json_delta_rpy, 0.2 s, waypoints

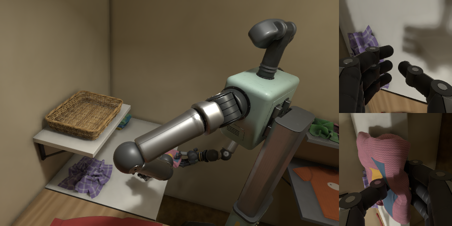R 399 -9 807, 75 49 -44, -37 -23 -90, 4, tips 0 -10 144, 23 8 146, 0 12 147, -23 9 146. L 382 321 916, 64 10 -77, -76 -11 -64, 7, tips 0 13 145, 23 -12 147, 0 -12 147, -23 -12 147. Base. Camera -250 872 1833, 56 -64 -53, -69 -71 13

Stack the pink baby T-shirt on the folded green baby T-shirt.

{"right": {"position": {"x": 4.0, "y": 2.7, "z": 8.4}, "rotation": {"roll": -0.7, "pitch": 0.6, "yaw": 0.0}, "grip": 0.00, "thumb": {"thumb_x": 0.0, "thumb_y": 8.0, "thumb_z": -3.5}, "index": {"index_x": 0.0, "index_y": -3.5, "index_z": -1.5}, "middle": {"middle_x": 0.0, "middle_y": -6.5, "middle_z": -2.5}, "ring": {"ring_x": 0.0, "ring_y": -4.5, "ring_z": -1.5}}, "left": {"position": {"x": 0.2, "y": 0.0, "z": 0.0}, "thumb": {"thumb_x": 0.0, "thumb_y": 0.6, "thumb_z": 0.5}, "index": {"index_x": 0.0, "index_y": 0.4, "index_z": 0.3}, "middle": {"middle_x": 0.0, "middle_y": 0.0, "middle_z": 0.1}, "ring": {"ring_x": 0.0, "ring_y": -0.1, "ring_z": 0.1}}}
